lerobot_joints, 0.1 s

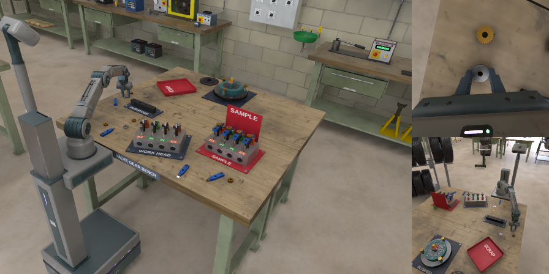R joints -27 64 -4 44 4 62 -1, 729 324 979, 16 7 -98, 43 -90 1, 34. Torso joints 590. Base. Camera -781 -1297 2050, 72 42 -55, 54 -84 6
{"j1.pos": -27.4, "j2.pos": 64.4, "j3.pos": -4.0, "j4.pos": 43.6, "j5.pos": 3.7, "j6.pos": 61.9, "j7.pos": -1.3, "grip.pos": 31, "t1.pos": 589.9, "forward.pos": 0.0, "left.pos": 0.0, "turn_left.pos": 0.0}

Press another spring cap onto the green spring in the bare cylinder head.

{"j1.pos": -27.4, "j2.pos": 64.3, "j3.pos": -4.0, "j4.pos": 43.5, "j5.pos": 3.6, "j6.pos": 62.1, "j7.pos": -1.3, "grip.pos": 20, "t1.pos": 589.9, "forward.pos": 0.0, "left.pos": 0.0, "turn_left.pos": 0.0}
